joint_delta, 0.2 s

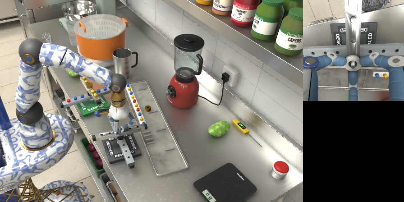R joints 51 11 18 109 -6 60 -80, 383 -235 128, -1 -3 -100, 65 76 -3, 29, tips 0 -24 133, 20 10 132, -19 10 133. Torso joints 522. Base. Camera 27 -1113 1107, 38 65 -65, 87 -49 2

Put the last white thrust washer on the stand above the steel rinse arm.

R499503499505499492501485t500503499i496497498m503497498 B500500500
